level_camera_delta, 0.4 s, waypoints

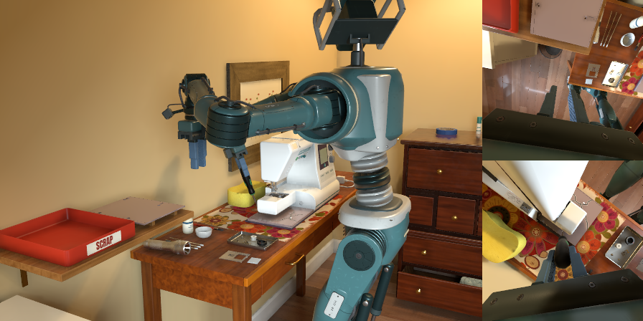R 7 437 1813, 33 94 2, 33 -10 -94, 25. L -120 284 1293, 0 100 0, 51 0 86, 23. Base. Camera 1382, 0 21 98, 100 2 0

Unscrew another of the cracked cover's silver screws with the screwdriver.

R499502502466402499475 L500500500500499500500 B500500500
